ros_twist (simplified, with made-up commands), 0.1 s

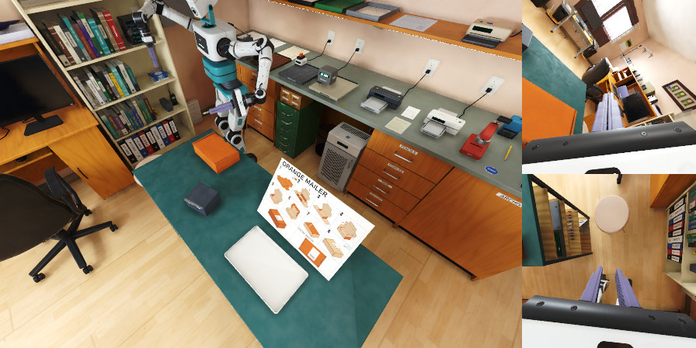R 471 -53 279, 5 21 -98, -2 -98 -21, 30. L 385 666 284, 95 -29 -14, 2 -39 92, 0. Base. Camera 681 1608 920, -33 -55 -77, -84 54 -2

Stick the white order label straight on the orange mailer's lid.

right_twist: {linear: {x: 0.000, y: 0.000, z: 0.000}, angular: {x: 0.00, y: 0.00, z: 0.00}}
right_gripper: {position: 0.030}
left_twist: {linear: {x: 0.000, y: 0.000, z: 0.000}, angular: {x: 0.00, y: 0.00, z: 0.00}}
left_gripper: {position: 0.000}
cmd_vel: {linear: {x: -0.010, y: 0.000}, angular: {z: 0.51}}
